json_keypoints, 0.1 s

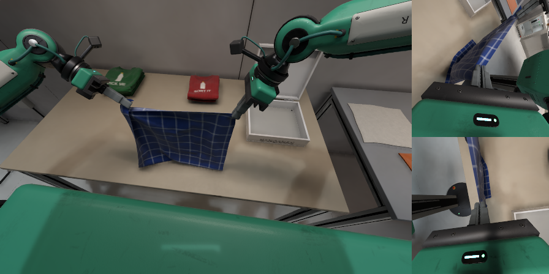R 446 -32 1140, -9 39 -92, 100 1 -10, 2. L 445 293 1136, -6 -74 -67, -72 -43 55, 2. Base. Head 8 55. Camera 126 12 1471, 57 8 -82, 14 -99 0
{"right": {"points": [457.2, -77.9, 1249.9, 435.4, -31.7, 1140.7, 456.9, -31.5, 1138.6]}, "left": {"points": [452.5, 381.9, 1215.6, 437.4, 287.8, 1141.8, 453.5, 297.5, 1129.6]}, "base": [0.0, 0.0, 0.000], "head": [0.139, 0.960]}

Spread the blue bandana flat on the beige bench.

{"right": {"points": [423.4, -80.5, 1281.4, 405.8, -32.0, 1172.6, 425.8, -31.9, 1171.3]}, "left": {"points": [419.2, 383.4, 1247.7, 405.1, 287.3, 1176.2, 423.6, 297.6, 1163.0]}}
